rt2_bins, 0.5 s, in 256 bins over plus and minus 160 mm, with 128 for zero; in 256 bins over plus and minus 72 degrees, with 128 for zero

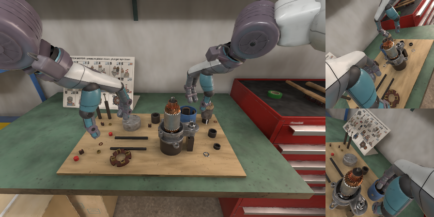R 691 -107 201, 2 1 -100, 90 43 2, 40, tips 21 28 153, 30 88 155, 6 89 154. L 566 149 206, 1 0 -100, -85 52 0, 74, tips 21 -11 153, 30 -105 155, 5 -105 154. Base. Camera 256 2 436, 86 2 -52, 2 -100 0

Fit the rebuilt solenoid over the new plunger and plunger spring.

0 204 82 104 127 129 127 94 128 117 128 128 139 128 128 138 128 128 128 128 128 128 128 97 128 128 128 128 128 128 128 128 128 128 128 128
